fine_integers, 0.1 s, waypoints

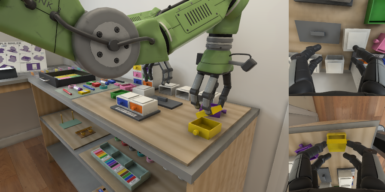R 496 -275 95, 0 6 -100, -100 6 1, 47, tips 18 -31 146, 18 31 146, -18 24 145, -18 -24 145. L 639 46 91, 0 0 -100, -4 100 0, 81, tips 18 49 147, 18 -49 147, -18 -48 147, -18 49 147. Base. Camera 56 -479 275, 66 69 -32, 72 -70 -2
49621,-27463,9502,-21281,22541,718,4690,1842,-3141,14641,1842,3149,14630,-1842,2448,14508,-1842,-2407,14523,63934,4558,9102,-680,31377,19,8137,1842,4862,14678,1842,-4876,14677,-1842,-4849,14677,-1842,4898,14678,0,0,0

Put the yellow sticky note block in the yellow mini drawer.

49594,-27465,9529,-21116,22496,758,3272,1841,-2646,14557,1842,2372,14465,-1842,2415,14500,-1842,-2375,14515,63848,4536,9131,-584,31255,60,8156,1842,4938,14676,1842,-4911,14675,-1842,-4885,14676,-1842,4932,14677,25,-28,-10
